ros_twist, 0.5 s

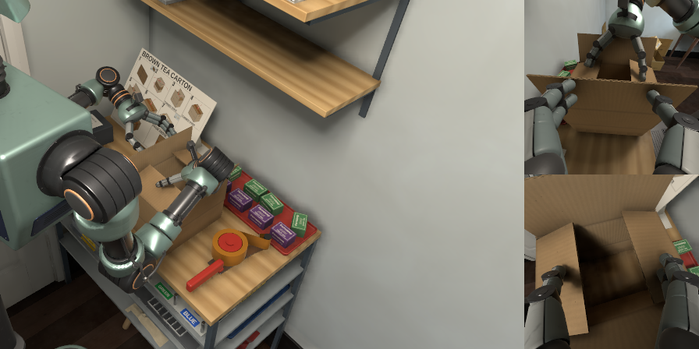R 506 -74 216, 27 61 -74, 93 -37 3, 126, tips 0 -76 145, 12 74 146, -12 74 146. L 527 51 262, -9 -91 -40, -99 10 -1, 101, tips 0 59 145, 12 -59 146, -12 -58 147. Base. Camera -311 -688 1178, 68 31 -67, 53 -83 16

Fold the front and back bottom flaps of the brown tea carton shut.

right_twist: {linear: {x: 0.006, y: 0.000, z: -0.031}, angular: {x: -0.12, y: 0.04, z: -0.01}}
right_gripper: {position: 0.118}
right_thumb: {thumb_x: 0.000, thumb_y: 0.003, thumb_z: 0.003}
right_index: {index_x: 0.000, index_y: 0.000, index_z: 0.000}
right_middle: {middle_x: 0.000, middle_y: 0.000, middle_z: 0.000}
left_twist: {linear: {x: -0.002, y: -0.010, z: 0.000}, angular: {x: 0.01, y: 0.00, z: -0.02}}
left_gripper: {position: 0.100}
left_thumb: {thumb_x: 0.000, thumb_y: 0.000, thumb_z: 0.002}
left_index: {index_x: 0.000, index_y: 0.000, index_z: 0.000}
left_middle: {middle_x: 0.000, middle_y: 0.000, middle_z: 0.000}
cmd_vel: {linear: {x: 0.000, y: 0.000}, angular: {z: 0.000}}
